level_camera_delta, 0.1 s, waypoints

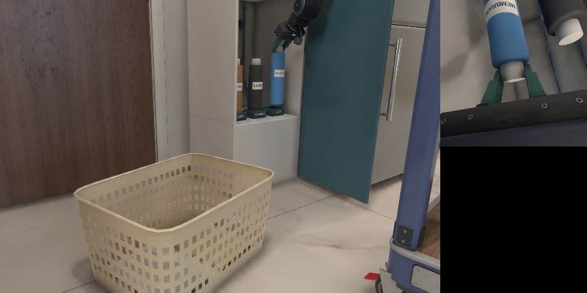R 248 -24 1519, -34 65 68, -90 0 -44, 35. Camera 567, 0 26 97, 100 -1 0

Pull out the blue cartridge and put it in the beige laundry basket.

R492495437500500500485
